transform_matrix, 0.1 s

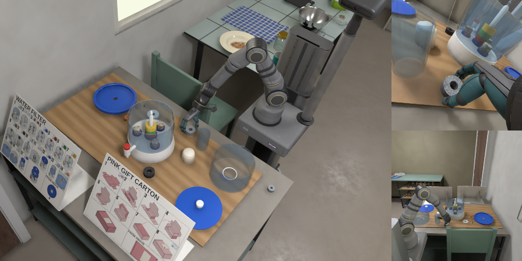R 353 -254 25, 11 24 -97, 91 -42 0, 51, tips 13 7 105, 20 70 106, 5 70 106. Base. Camera 1317 350 1317, -57 -34 -75, -61 78 11
matrix: 0.409 0.906 0.112 0.353 0.874 -0.424 0.237 -0.254 0.262 0.001 -0.965 0.025; gripper: 0.051; thumb: 0.013 0.007 0.105; index: 0.020 0.070 0.106; middle: 0.005 0.070 0.106
base: 0.000 0.000 0.000

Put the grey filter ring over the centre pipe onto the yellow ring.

gripper: 0.044; thumb: 0.012 0.009 0.105; index: 0.020 0.065 0.106; middle: 0.005 0.064 0.106
